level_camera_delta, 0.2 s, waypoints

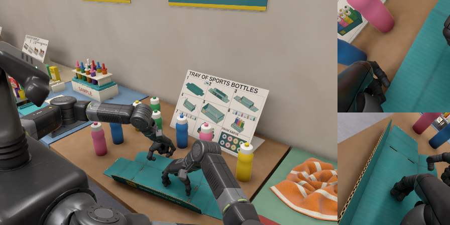R 1 682 694, 0 100 1, -80 0 60, 74, tips 14 0 124, 25 92 125, 7 88 124, -10 40 63, -22 40 57. L -63 667 834, -20 97 -13, -81 -24 -54, 31, tips 16 -16 107, 16 -80 107, 6 -44 74, -10 -40 66, -21 -39 60. Base. Camera 699, -2 48 88, 100 4 0

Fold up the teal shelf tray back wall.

R502518496499500500485t501505501i499498501m499501501r500500499l501500498 L490480480505500492495t500500501i502510497m500500499r500500499l500500499 B500500500
